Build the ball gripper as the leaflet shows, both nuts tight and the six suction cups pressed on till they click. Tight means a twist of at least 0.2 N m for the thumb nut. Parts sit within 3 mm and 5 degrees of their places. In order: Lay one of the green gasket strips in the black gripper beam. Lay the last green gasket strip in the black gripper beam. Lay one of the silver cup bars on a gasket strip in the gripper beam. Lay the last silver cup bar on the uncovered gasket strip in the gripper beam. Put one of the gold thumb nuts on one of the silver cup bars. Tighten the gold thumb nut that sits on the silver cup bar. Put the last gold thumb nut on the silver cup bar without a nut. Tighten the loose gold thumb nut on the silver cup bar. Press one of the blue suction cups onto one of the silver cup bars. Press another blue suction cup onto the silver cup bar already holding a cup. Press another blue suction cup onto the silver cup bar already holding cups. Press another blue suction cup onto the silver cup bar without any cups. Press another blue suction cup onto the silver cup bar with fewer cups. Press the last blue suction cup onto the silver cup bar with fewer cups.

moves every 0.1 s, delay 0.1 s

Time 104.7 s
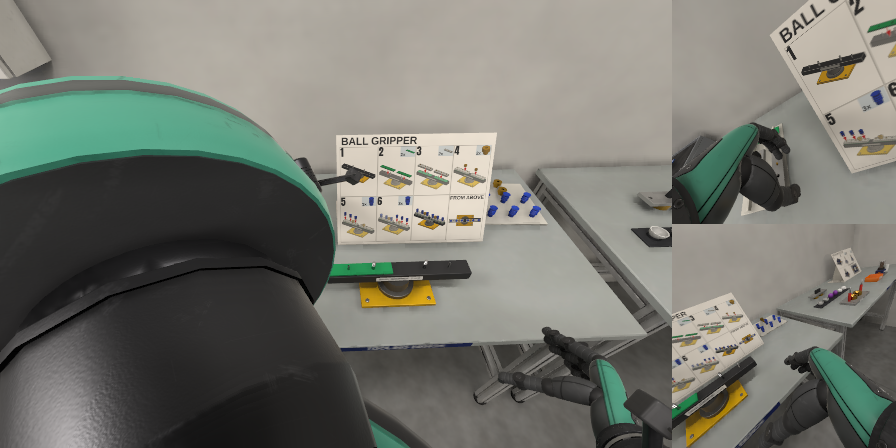C546 R575614289459564564584500554096t515488623i521606624m504606625r487607622l472604602e536607172 L483626380500600506522506403044t515484624i524424625m506425625r490460566l478461560e418577302 E558546

L461500544500500501500m500501500r500500501e498492508
L460500543500501501500t500500501m500498500l500500501e499492510
L460501543500503500500t500498500m500499500e500491512
L460502543500504500500e501490514
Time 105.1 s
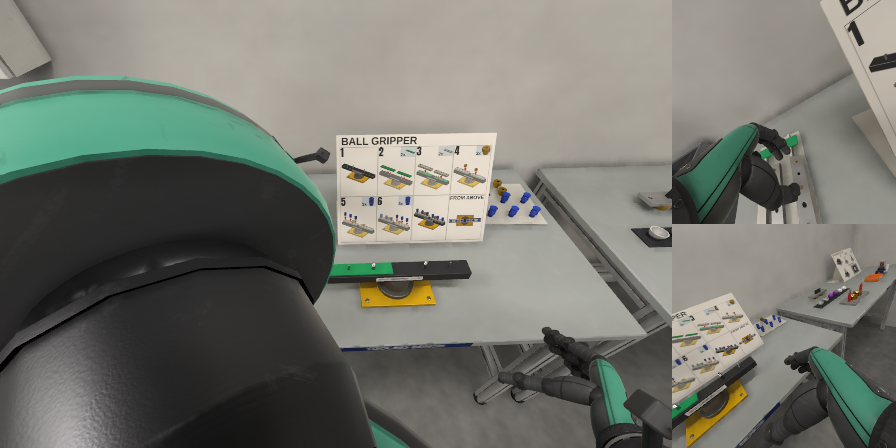C546 R575614289459564564584500554096t515488623i521606624m504606625r487607622l472604602e536607172 L465626400500600504523504403042t515483625i524426625m506426625r490460566l479461560e418574305 E558546

L461506543500505500500e503490517
L463512542500506500500e506490520
L467521537500507501500
L473527531500507501500
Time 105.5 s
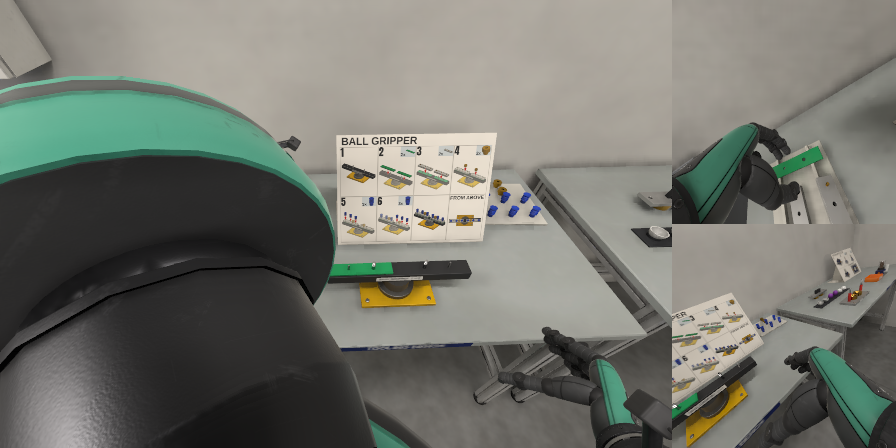C546 R575614289459564564584500554096t515488623i521606624m504606625r487607622l472604602e536607172 L450629417500600503515503401040t515481624i524426625m506426625r490460566l479461560e419570312 E558546

L480530522500506500500
L487531515501506500500
L492528508501505501500
L496523504501504501500
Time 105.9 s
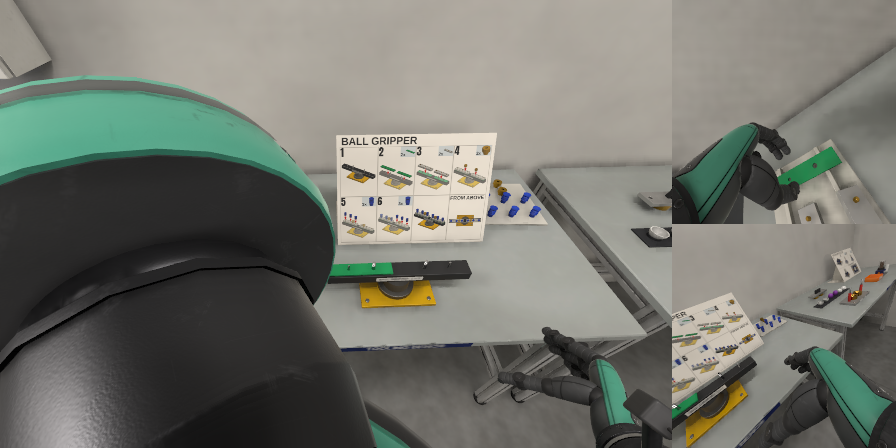C546 R575615289459564564584500554096t515488623i521606624m504606625r487607622l472604602e536607172 L442641426500600503507503400040t515481624i524426625m506426625r490460566l479461560e424569320 E558546

L499514502
L500506501500501500500
hold
hold
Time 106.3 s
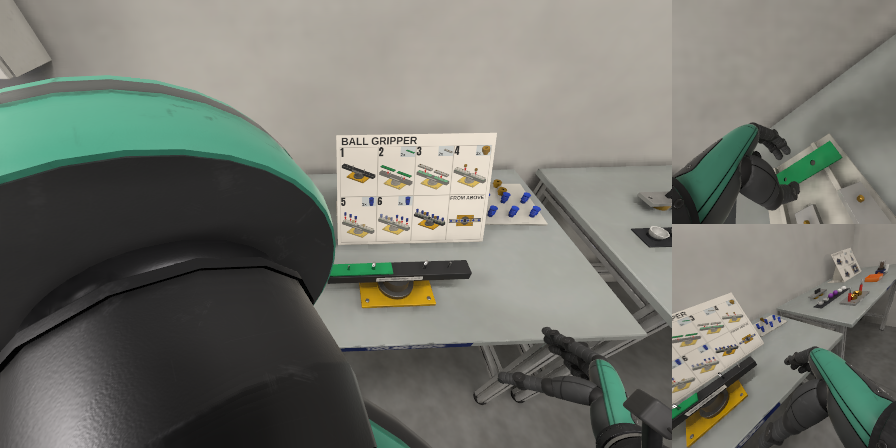C546 R575615289459564564584500554096t515488623i521606624m504606625r487607622l472604602e536607172 L441646427500600503504503400040t515481624i524426625m506426625r490460566l479461560e427571322 E558546

hold
L503508499
L505516498
L504520498
L501516499
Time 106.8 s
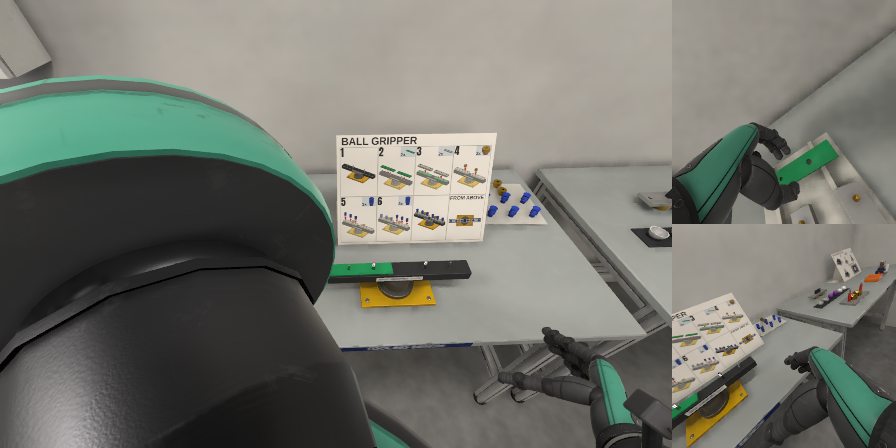C546 R575614289459564564584500554096t515488623i521606624m504606625r487607622l472604602e536607172 L442649426500600503504503400040t515481624i524426625m506426625r490460566l479461560e429572322 E558546

L500510500
hold
hold
hold
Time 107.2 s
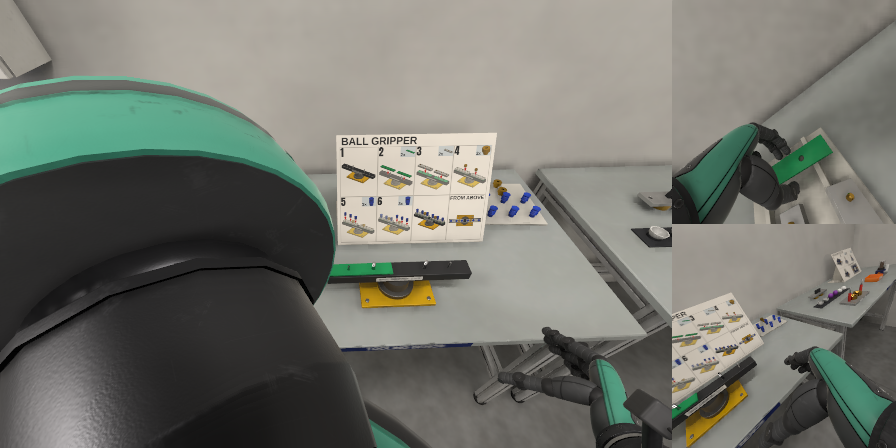C546 R575615289459564564584500554096t515488623i521606624m504606625r487607622l472604602e536607172 L442653426500600503504503400040t515481624i524426625m506426625r490460566l479461560e431574323 E558546

Lt500497500i500503500m500502500
Lt500495500i500505500m500505500
Li500505500
Lt500496500i500505500m500505500
Lt500496500i500505500m500505500
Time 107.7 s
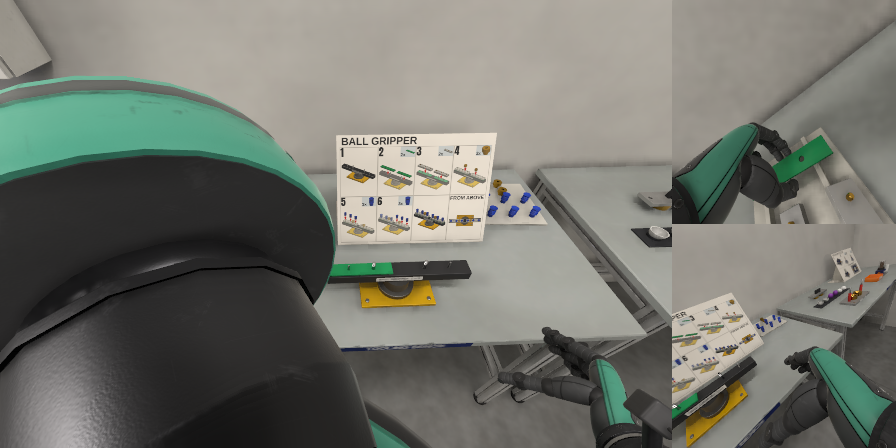C546 R575615289459564564584500554096t515488623i521606624m504606625r487607622l472604602e536607172 L442653426500600503504503400032t515477624i524430625m506430625r490460566l479461560e431574323 E558546

Lt500501500i500501500m500505500
Lt500496499i500502499m500501499r500500499
Lt501492498i499503499m500501499r500500497l500500497
Ll501500497
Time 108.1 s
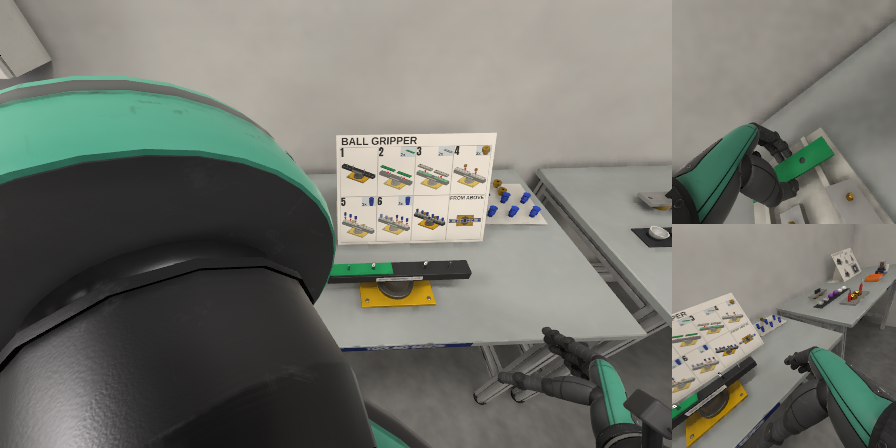C546 R575615289459564564584500554096t515488623i521606624m504606625r487607622l472604602e536607172 L442653426500600503504503400030t515477625i524433625m506433625r490460566l479461560e431574323 E558546

Li499504499m500503499r500500497
Lt500493499r500500497l501499497
hold
Lr500500497l500500498
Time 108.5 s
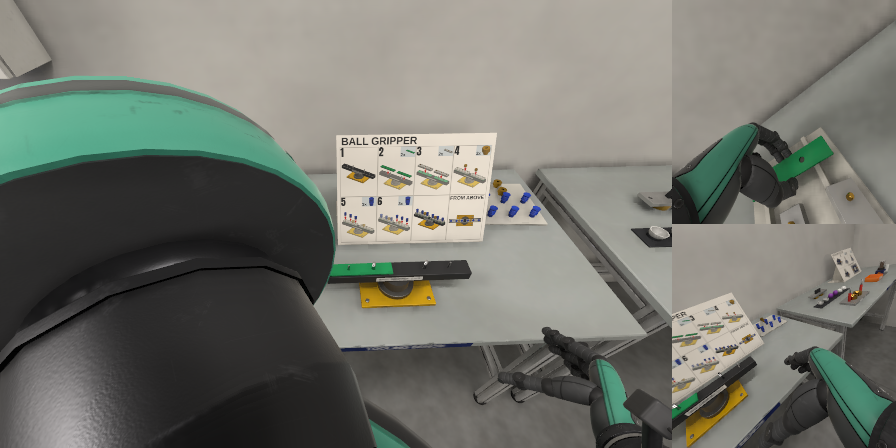C546 R575615289459564564584500554096t515488623i521606624m504606625r487607622l472604602e536607172 L442653426500600503504503400028t515476624i523433625m506432625r490460562l479461556e431574323 E558546

Lr500499497l500500498
L500493500
L500481500
L501467497500506501500r500499499l500499499
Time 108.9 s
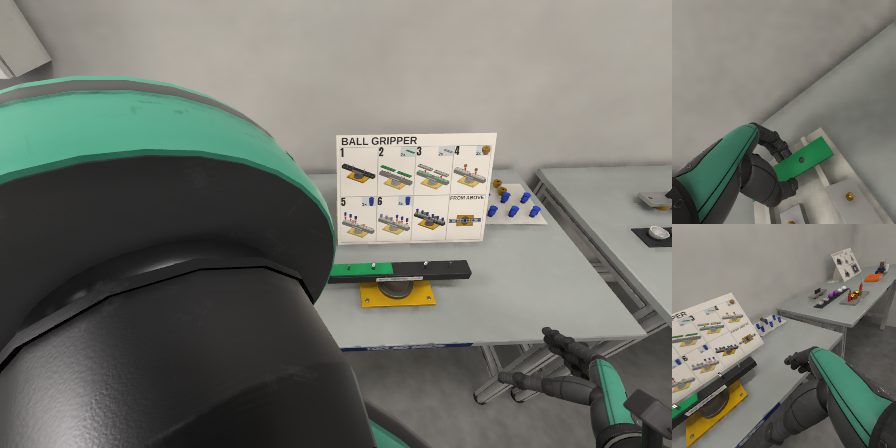C546 R575615289459564564584500554096t515488623i521606624m504606625r487607622l472604602e536607172 L442653426500600503504503400028t515476624i523433625m506432625r490460559l479460553e431574323 E558546

L504457492500517501500
L510454483500526500500
L518457473500531499500r499499499
L523465464500533499500e481502473
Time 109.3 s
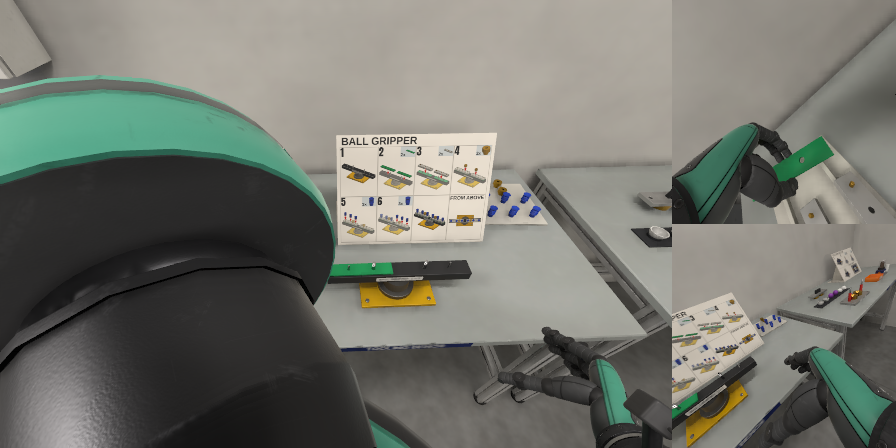C546 R575615289459564564584500554096t515488623i521606624m504606625r487607622l472604602e536607172 L444638423500600503485503401028t515476624i523433625m506432625r490459558l478459552e421567318 E558546

L528474459499534500500e490515471
L532482457499534500500e495516476
L536489456499534499500e495508482
L537495456499534499500e495503487
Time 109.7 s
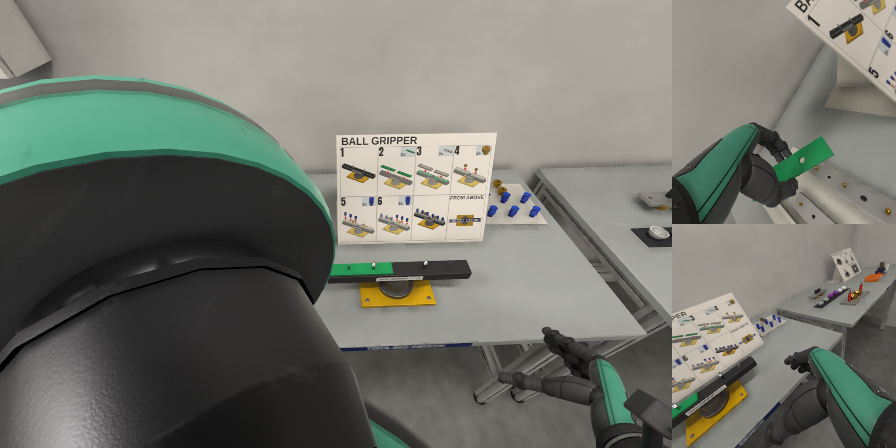C546 R575614289459564564584500554096t515488623i521606624m504606625r487607622l472604602e536607172 L455627408500600503443503418028t515476624i523433625m506432625r490458557l478459552e416569308 E558546

L539499457499534499500e498502493
L541500459499534499500e500502498
L543500460499534499500e502500504
L545500461499534499500
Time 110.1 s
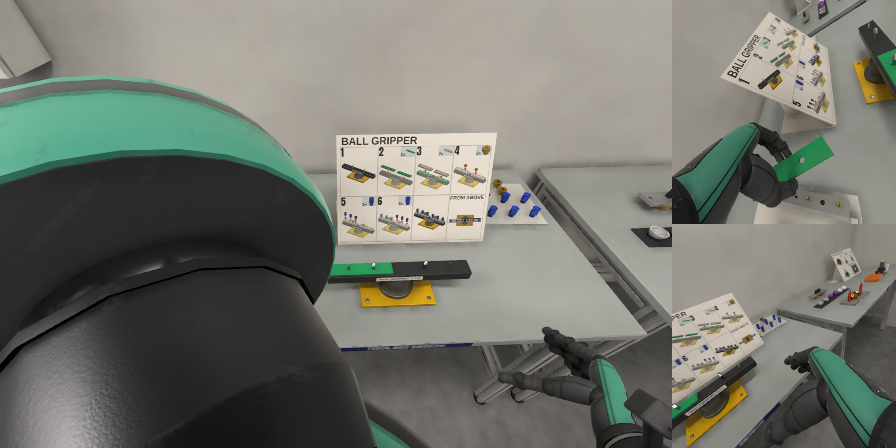C546 R575614289459564564584500554096t515488623i521606624m504606625r487607622l472604602e536607172 L470625390502600502413503451028t515476624i523433625m506432625r490458557l478459552e414570304 E558546

L547500463499535499500
L548500465499535499500
L550500467499534500500
L551500469499534500500e517493533
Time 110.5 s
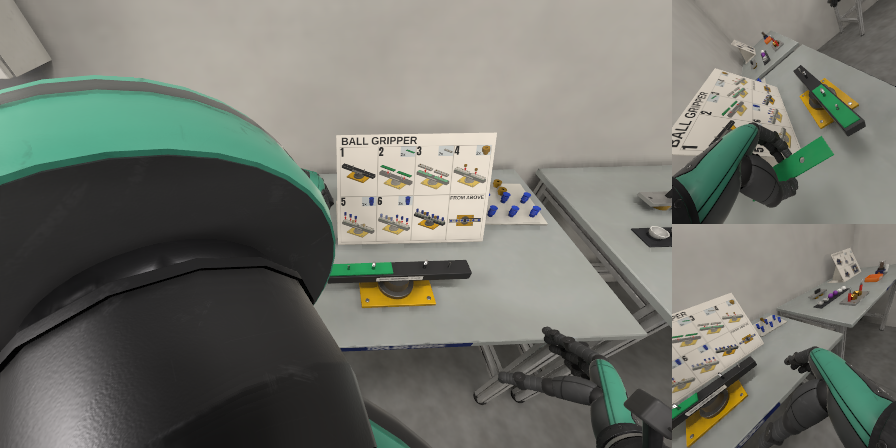C546 R575614289459564564584500554096t515488623i521606624m504606625r487607622l472604602e536607172 L488625375503600500400503496028t515476624i523433625m506432625r490458557l478459552e417570309 E558546

L553499471499534499500e522489538
L553499473499534499500
L554499476500533499500
L550500479500531499500
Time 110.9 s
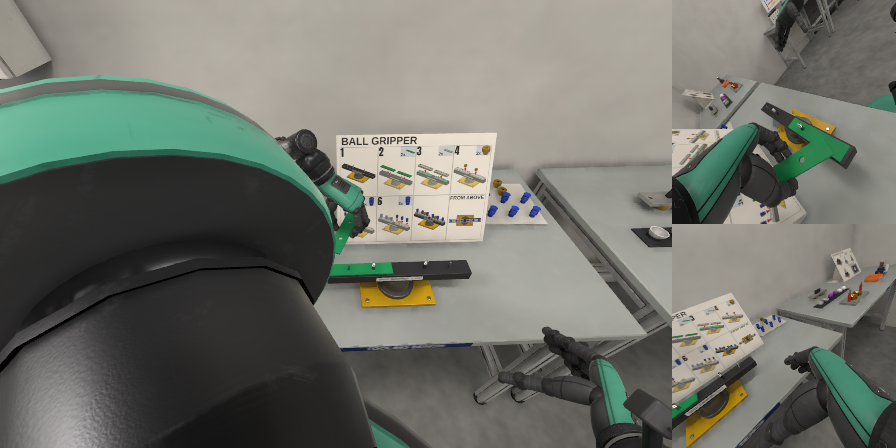C546 R575614289459564564584500554096t515488623i521606624m504606625r487607622l472604602e536607172 L508626363502600498409503542028t515476624i523433625m506432625r490458557l478459552e425566323 E558546

L544499483499527499500
L540499486499524499500
L541499487500524499500
L546499487500527499500
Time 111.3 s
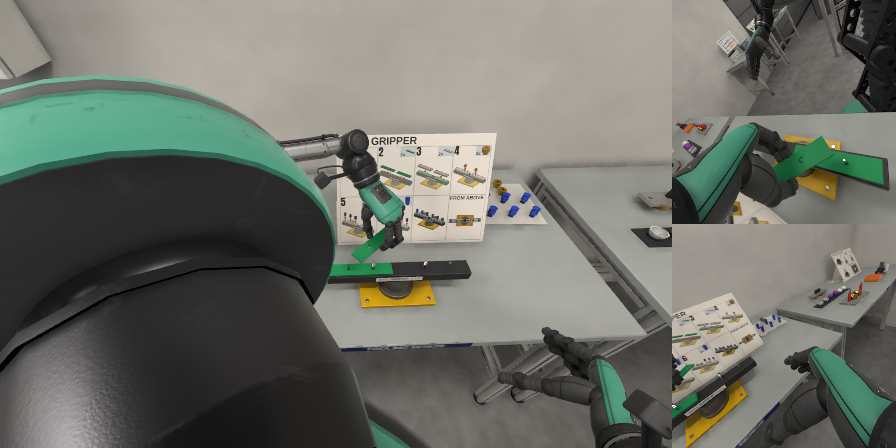C546 R575615289459564564584500554096t515488623i521606624m504606625r487607622l472604602e536607172 L525626356501600497432503573028t515476624i523433625m506432625r490458557l478459552e441565336 E558546

L550499487500529499500
L551500488500529500500
L547501489500526500500
L540502491500523500500
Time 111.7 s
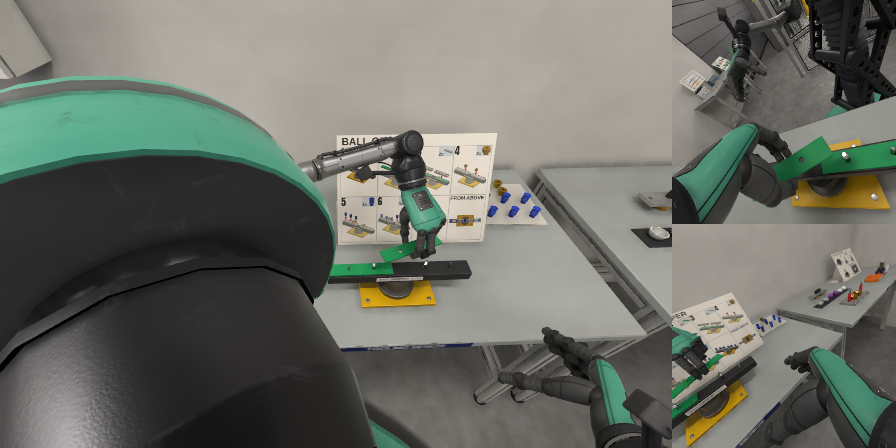C546 R575615289459564564584500554096t515488623i521606624m504606625r487607622l472604602e536607172 L544626351500600496464504593028t515476624i523433625m506432625r490458557l478459552e467575338 E558546

L531505494500519500500
L522508496501515500500
L514508497501510500500t501493499i500503500
L507505499501505499500
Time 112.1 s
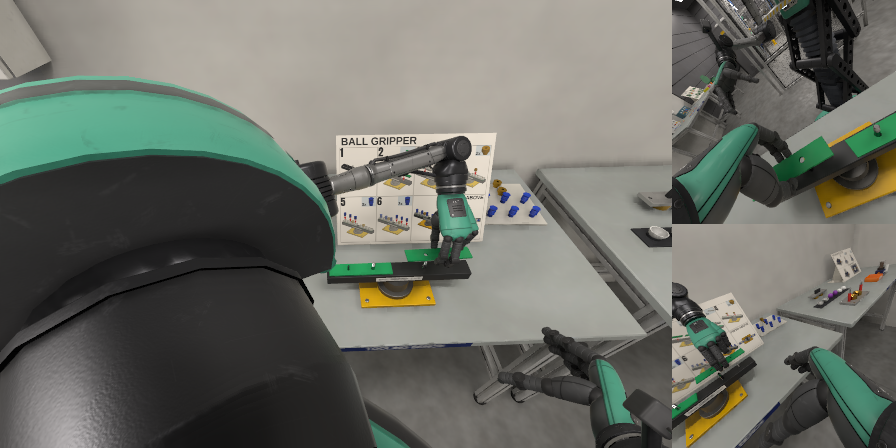C546 R575615289459564564584500554096t515488623i521606624m504606625r487607622l472604602e536607172 L557628349499600496491504600028t515476624i523433625m506432625r490458557l478459552e488575336 E558546

hold
hold
L499500500500500500500
hold
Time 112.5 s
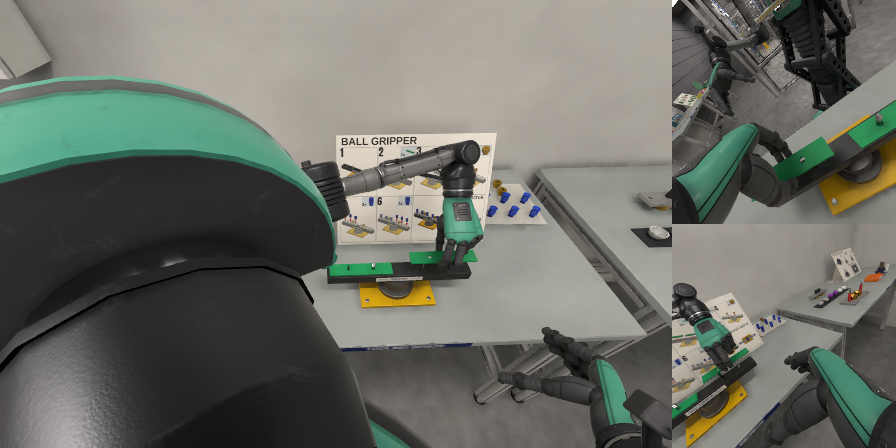C546 R575615289459564564584500554096t515488623i521606624m504606625r487607622l472604602e536607172 L559630348499600497496503600028t515475624i524432626m506432625r490458557l478459552e491575336 E558546

hold
hold
L499501499500499502500
L498503499501498503500
L498505500501498503500
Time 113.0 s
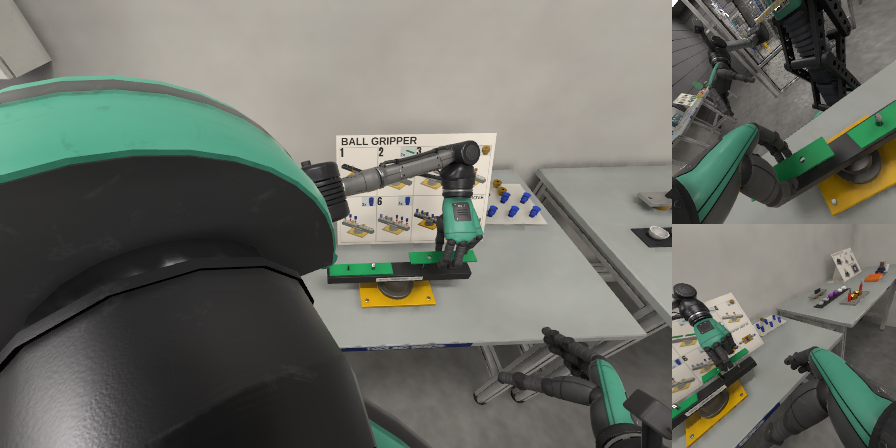C546 R575615289459564564584500554096t515488623i521606624m504606625r487607622l472604602e536607172 L559630348499600496496504600028t515475624i524432626m506432625r490458557l478459552e492575336 E558546

L499505500
L500505500500499501500
L500505499
L500506500
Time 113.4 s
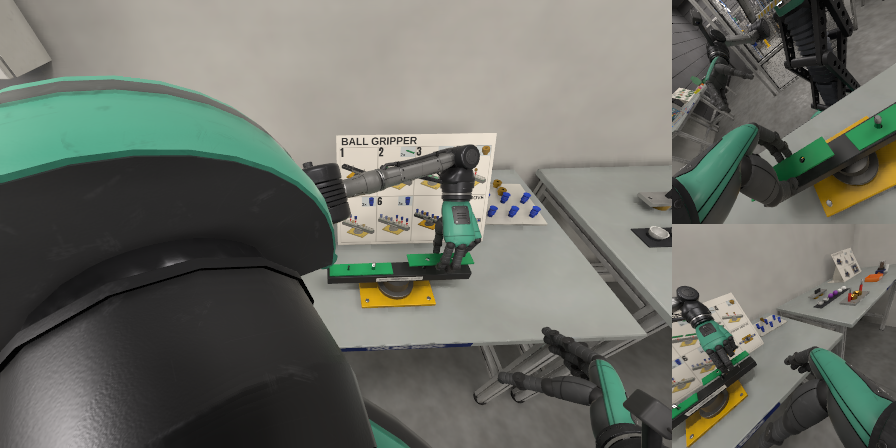C546 R575615289459564564584500554096t515488623i521606624m504606625r487607622l472604602e536607172 L559632348496600497493503600028t515475624i524432626m506432625r490458557l478459552e492575335 E558546

L499506500
L500506500
L500506500
L500506500
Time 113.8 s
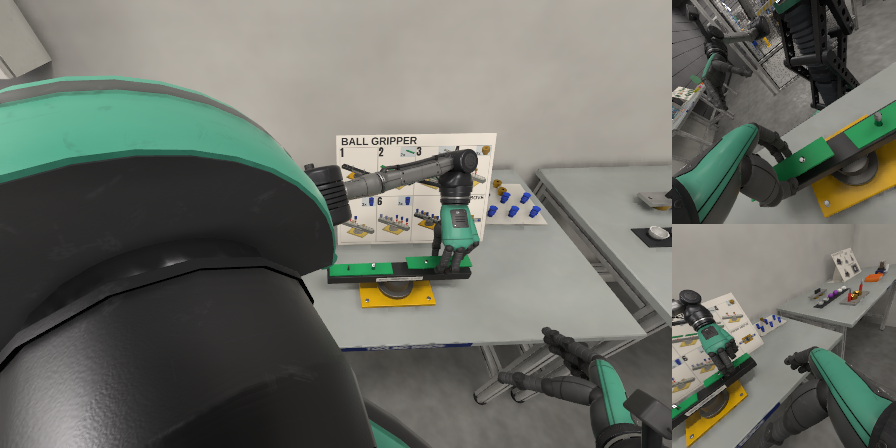C546 R575615289459564564584500554096t515488623i521606624m504606625r487607622l472604602e536607172 L558635348495600497493503600028t515475624i524432626m506432625r490458557l478459552e493576335 E558546

L500506500
L500506499
L500505499
L500504500
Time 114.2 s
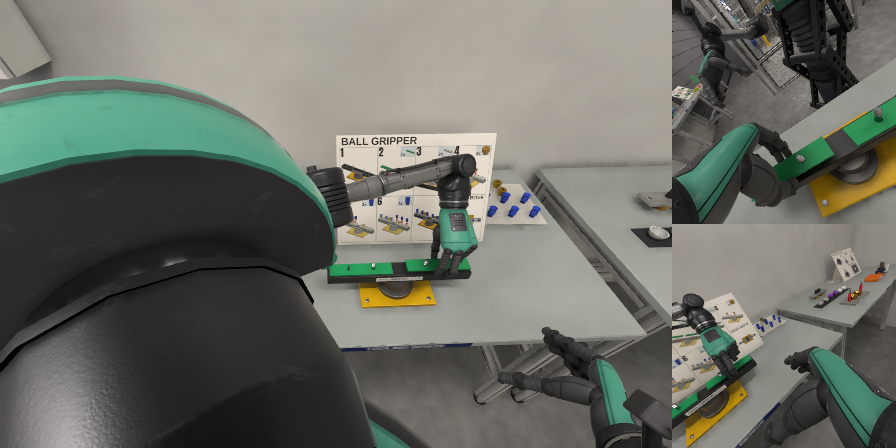C546 R575615289459564564584500554096t515488623i521606624m504606625r487607622l472604602e536607172 L558637348495600497493502600028t515475624i524432626m506432625r490458557l478459552e493576334 E558546

hold
L500500500
hold
hold
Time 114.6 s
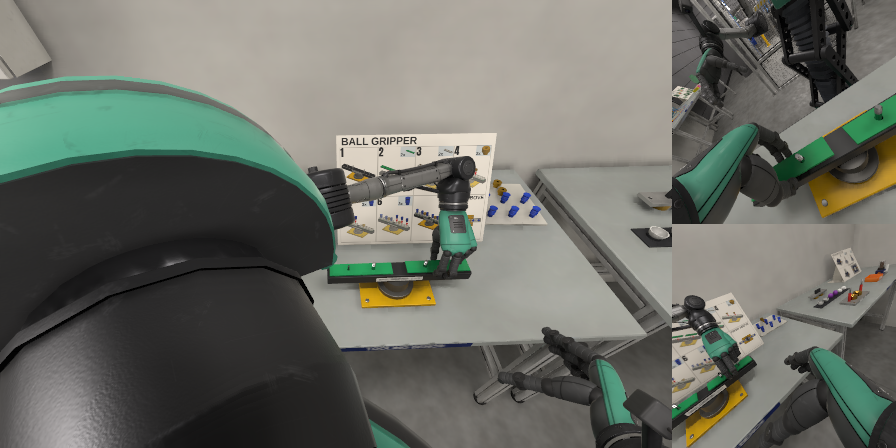C546 R575615289459564564584500554096t515488623i521606624m504606625r487607622l472604602e536607172 L559638348495600497493502600028t515475624i524432626m506432625r490458557l478459552e494576334 E558546

L500500500500501500500t500496499i500502499m500502499
Lt500499500i500501500m500501500
Lt500501500i500499500m500499500
Lt500501500i500498500m500498500
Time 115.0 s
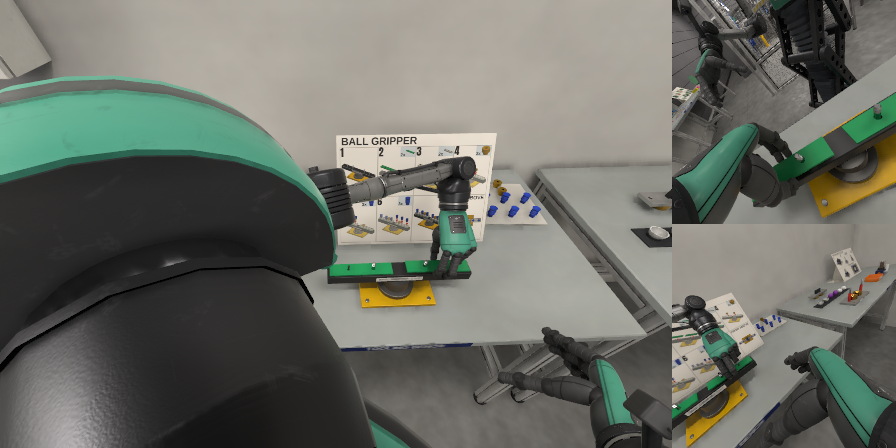C546 R575615289459564564584500554096t515488623i521606624m504606625r487607622l472604602e536607172 L558639348495600497494502600029t515476624i524432626m507432625r490458557l478459552e494576334 E558546

Lt500502500i500497500m500497500
Lt500503500i500497500m500497500
Lt500505500i500494500m500496500r500500502l500500502
Lt500503500i500496500r500501504
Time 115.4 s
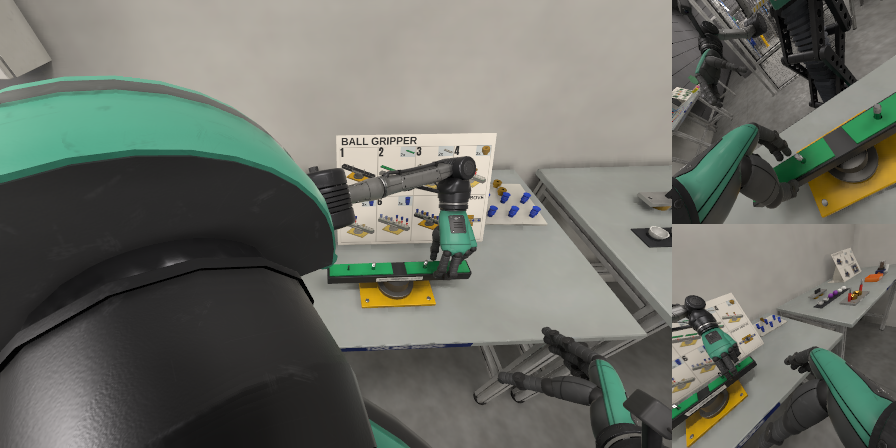C546 R575615289459564564584500554096t515488623i521606624m504606625r487607622l472604602e536607172 L558638348495600497494502600035t515479625i524429626m507428625r490458557l478459552e494576334 E558546

Ll501503503
L499494500l501502503
L499482500r500500502l501501503
L493473498500497500500r500500502
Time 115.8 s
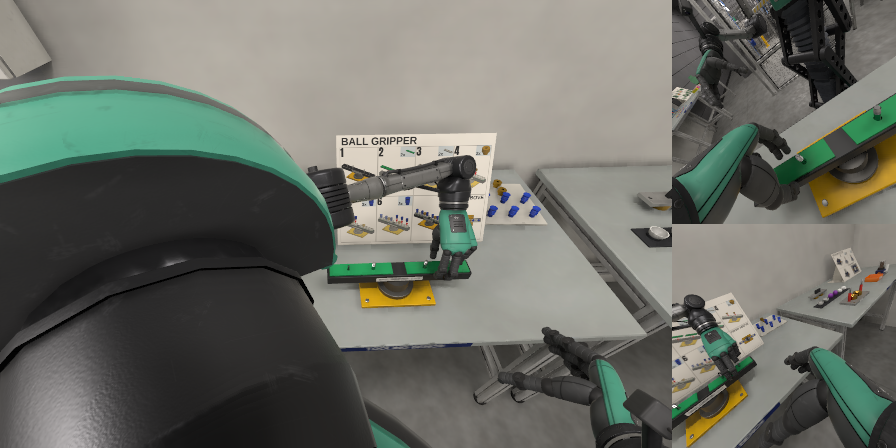C546 R575615289459564564584500554096t515488623i521606624m504606625r487607622l472604602e536607172 L558637348495600497494502600041t515481624i524425626m507426625r490459561l479461556e494576334 E558546

L480471493502492500500r500500502l500500502
L464477490503486500500r500500502l500500502
L452486488504483500500r500500502e425495509
L446494489504481501500
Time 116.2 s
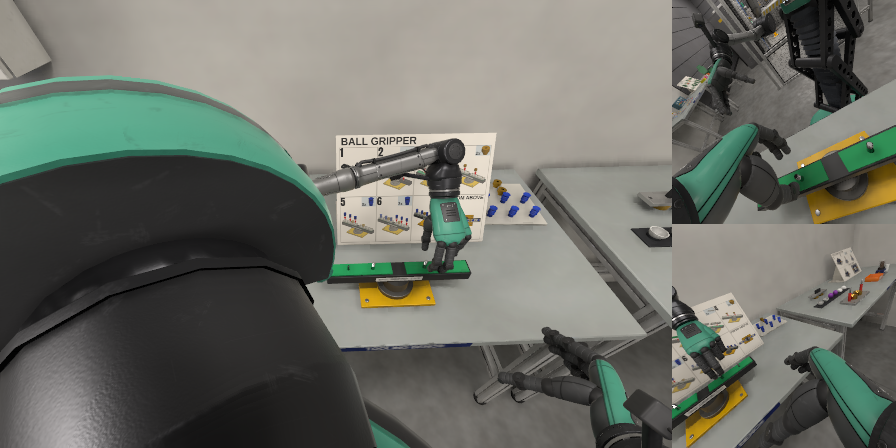C546 R575615289458564564584500554096t515488623i521606624m504606625r487607622l472604602e536607172 L549627345496600500481499598041t515481625i524425626m507426625r490459564l478461559e479576337 E558546

L443498491504480501500r500501501
L447499494503481501500r500501501
L455500498503485501500e447448504
L462500502502488501500e464433508
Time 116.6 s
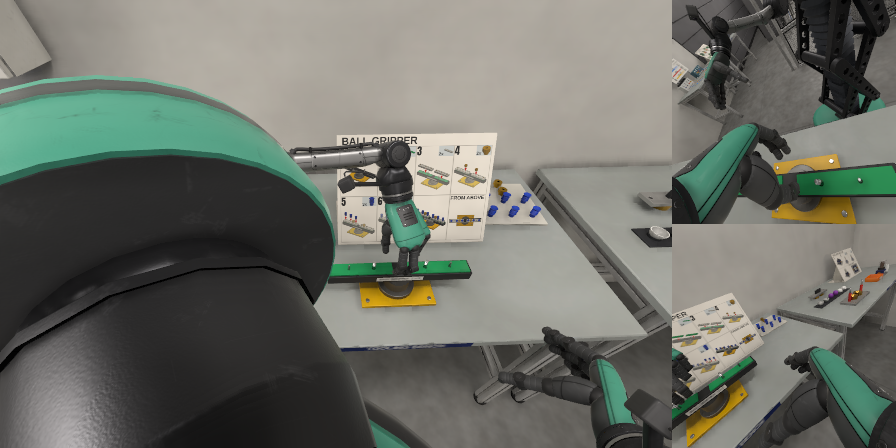C546 R575614289459564564584500554096t515488623i521606624m504606625r487607622l472604602e536607172 L528626342494600505457493590041t515481625i524425626m507426625r490460566l479461559e449566339 E558546

L466499504502489501500e483413513
L469500505501489501500e502403511
L469500507502489502500
L468501511502488502500
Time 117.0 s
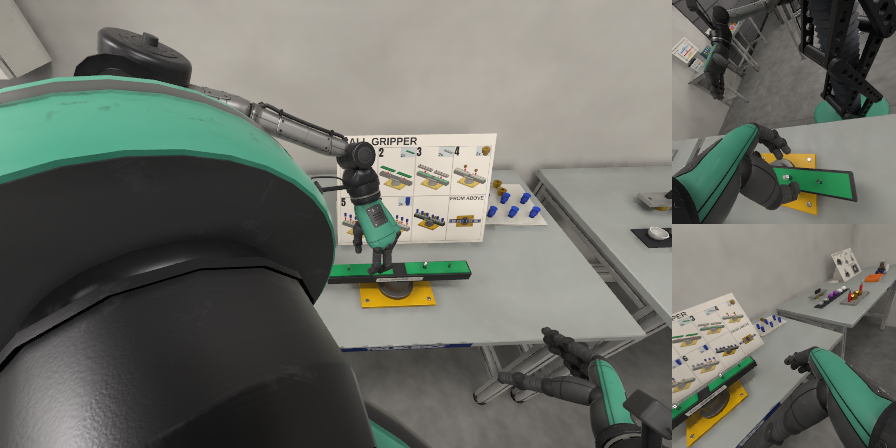C546 R575615289459564564584500554096t515488623i521606624m504606625r487607622l472604602e536607172 L514626343491599507444490582041t515481625i524425626m507426625r490460566l479461559e440534343 E558546

L463499516503486502500
L455500523503483502500
L451500530504481503500
L452501534503481503500e483489487
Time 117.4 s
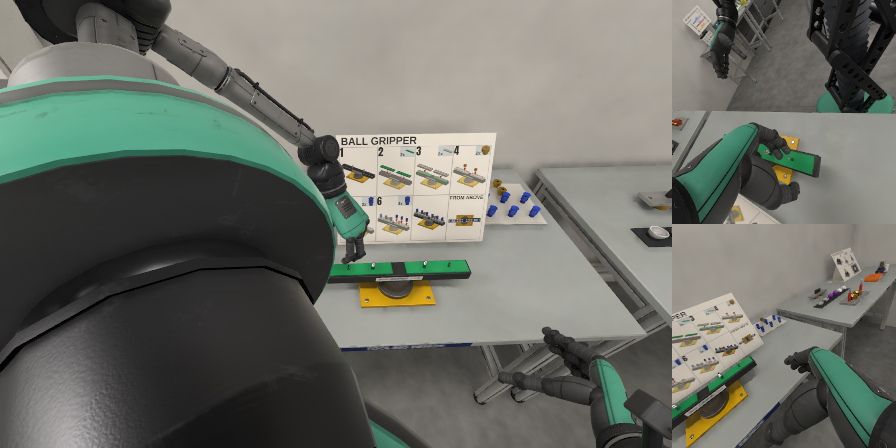C546 R575614289459564564584500554096t515488623i521606624m504606625r487607622l472604602e536607172 L498626351487599509428484568041t515481625i524425626m507426625r490460566l479461559e441514340 E558546

L457500537503481504500e482499489
L461501540503481504500e482506491
L463502543503481505500
L465504544502481504500
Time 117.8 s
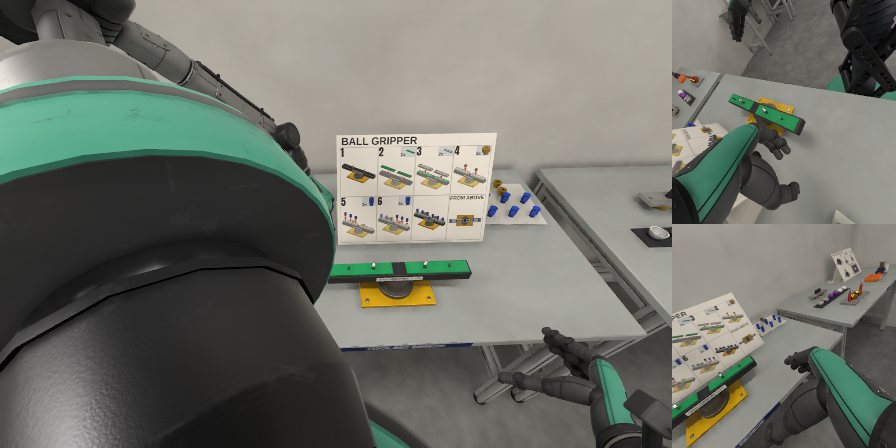C546 R575615289459564564584500554096t515488623i521606624m504606625r487607622l472604602e536607172 L481626366480598509414478545041t515481625i524425626m507426625r490460566l479461559e434512335 E558546

L468508545502481505500e496517503
L470514545502482505500
L475520542502482505500
L479525537502483504500
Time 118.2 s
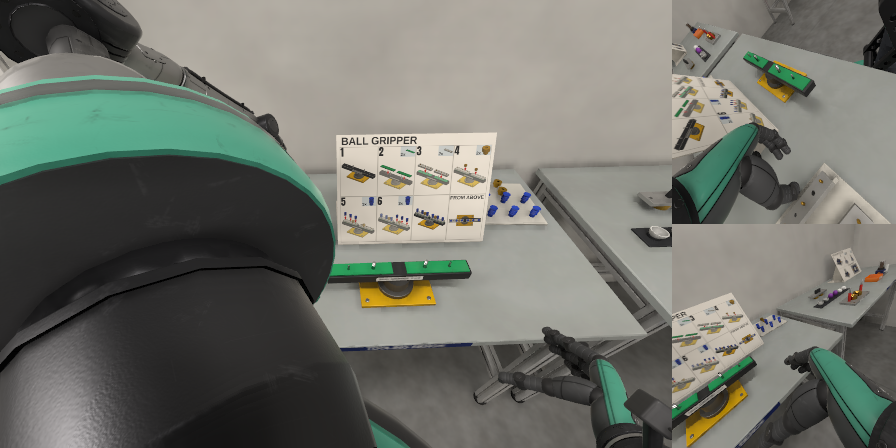C546 R575614289459564564584500554096t515488623i521606624m504606625r487607622l472604602e536607172 L467630384472596504406472521041t515481625i524425626m507426625r490460566l479461559e432518336 E558546

L485528529502485504500
L490529520501488504500
L494527513501490503500
L497523507501492502500
